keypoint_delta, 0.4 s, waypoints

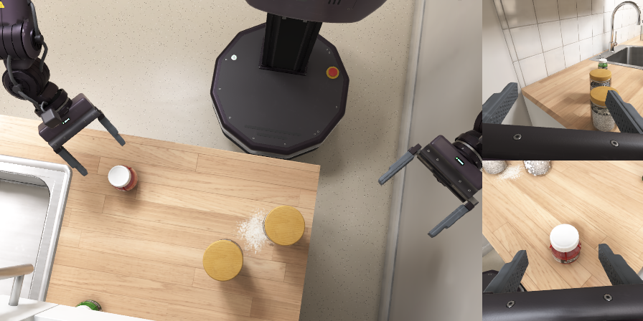R -298 979 152, 50 63 -60, -77 0 -64, 88. L 287 831 42, -77 7 -64, -61 21 76, 110. Camera 1981, -1 99 14, 100 1 0

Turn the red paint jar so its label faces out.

R517565442512502556553502518 L500500500500500500500500500
